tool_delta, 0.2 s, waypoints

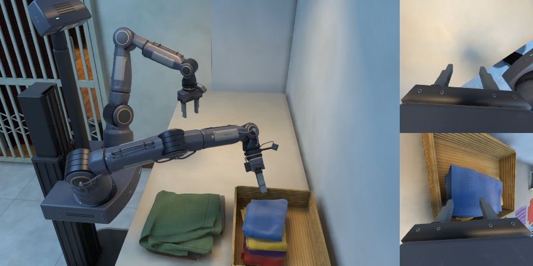R 229 849 977, 24 77 -60, -8 -60 -80, 58. L -55 742 1402, 0 100 0, -78 0 -63, 60. Base. Camera 973, -1 52 85, 100 1 0

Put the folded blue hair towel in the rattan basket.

R503500487506500502500 L500500500 B500500500
